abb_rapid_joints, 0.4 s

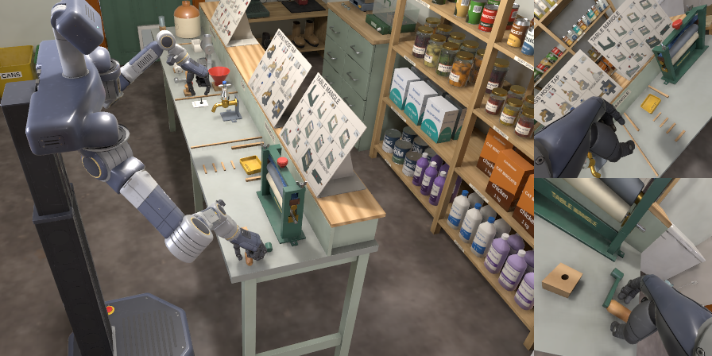R joints 49 61 -129 91 9 -53 99, 463 -188 19, 0 1 -100, 99 -15 0, 42, tips 15 18 124, 24 75 126, 6 75 125, -10 40 66, -22 39 59. L joints 86 60 -54 98 73 -90 -19, 429 439 323, 0 0 -100, -97 26 0, 19, tips 16 -24 125, 14 -72 125, 6 -43 74, -10 -41 66, -21 -39 60. Torso joints 694. Base. Camera 162 -1309 1243, 24 76 -61, 96 -29 2
T_ROB_R: MoveAbsJ [49.2,61.4,-129.2,90.8,9.2,-53.0,98.7], vmax, fine, tool0;
T_ROB_R: g_MoveTo 41.8;
T_ROB_R: Set_thumb [14.8,18.5,124.2];
T_ROB_R: Set_index [23.7,75.4,125.6];
T_ROB_R: Set_middle [5.9,75.1,125.4];
T_ROB_R: Set_ring [-9.9,40.3,66.1];
T_ROB_R: Set_little [-21.6,39.3,59.0];
T_ROB_L: MoveAbsJ [86.4,59.7,-54.4,97.7,72.5,-89.8,-19.2], vmax, fine, tool0;
T_ROB_L: g_MoveTo 18.9;
T_ROB_L: Set_thumb [15.6,-23.9,124.9];
T_ROB_L: Set_index [14.1,-72.2,124.8];
T_ROB_L: Set_middle [6.2,-43.5,74.2];
T_ROB_L: Set_ring [-9.9,-40.6,66.1];
T_ROB_L: Set_little [-21.1,-39.4,59.9];
Set_torso [693.7];
Set_base [0.0,0.0,0.0];

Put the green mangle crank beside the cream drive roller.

T_ROB_R: MoveAbsJ [49.6,65.3,-128.1,95.7,12.5,-55.3,98.0], vmax, fine, tool0;
T_ROB_R: g_MoveTo 42.0;
T_ROB_R: Set_thumb [14.9,18.3,124.2];
T_ROB_R: Set_index [23.7,75.5,125.5];
T_ROB_R: Set_middle [6.0,74.4,125.4];
T_ROB_R: Set_ring [-9.9,40.3,66.2];
T_ROB_R: Set_little [-21.3,38.9,58.2];
T_ROB_L: MoveAbsJ [86.3,59.7,-54.4,97.7,72.6,-89.8,-19.2], vmax, fine, tool0;
T_ROB_L: Set_thumb [15.6,-23.8,124.9];
T_ROB_L: Set_index [13.2,-71.1,124.6];
T_ROB_L: Set_middle [6.1,-43.7,74.5];
T_ROB_L: Set_little [-21.7,-39.5,59.5];
Set_base [-0.1,0.0,0.0];
